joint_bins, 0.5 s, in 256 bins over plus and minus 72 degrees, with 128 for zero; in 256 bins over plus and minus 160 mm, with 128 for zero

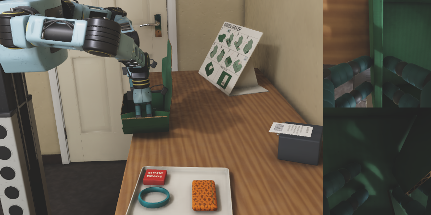R joints 88 22 -115 102 -101 68 -11, 409 -61 18, 5 -6 -100, 7 -100 6, 41, tips 18 -27 130, 19 31 131, -19 28 131, -19 -19 129. L joints 73 52 -95 126 -115 74 -8, 375 123 63, 12 -12 -99, 6 -99 13, 12, tips 18 14 127, 19 -14 127, -19 -13 126, -19 14 126. Torso joints 722. Base. Camera 530 -1318 534, -4 94 -34, 100 3 -5

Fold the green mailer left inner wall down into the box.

128 128 128 128 128 128 128 89 128 128 128 128 128 128 128 128 128 128 128 128 127 142 134 126 147 120 108 55 128 133 131 128 122 131 128 122 131 128 134 131 128 128 128 128
